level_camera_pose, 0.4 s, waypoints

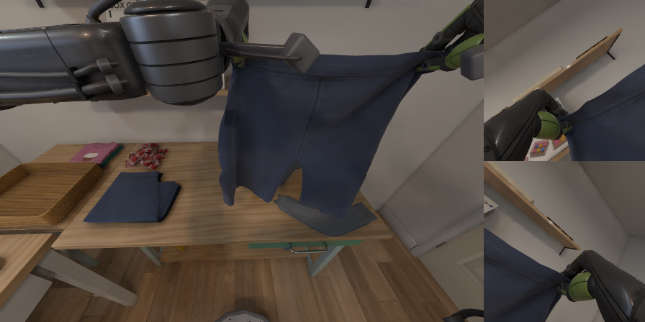R 315 47 323, 13 57 81, 10 -82 56, 0, tips 15 40 125, 22 51 126, 5 51 126, -12 47 122, -28 49 109. L -2 47 374, 13 58 81, -10 82 -57, 0, tips 15 -39 125, 21 -53 126, 4 -50 125, -13 -47 122, -27 -49 109. Base. Head -7 40. Camera 1447, 0 65 76, 100 0 0
R579512331513557581510418556000t500500500i500500500m500500500r500500500l500500500 L500512344513558581490582443000t500500500i500500500m500500500r500500500l500500500 B500500500 E500500

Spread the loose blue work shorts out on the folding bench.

Rt505535482i496479490m501489494 L500512343513558581490582443000t505463481i498523490m501509495l500499500 E501500
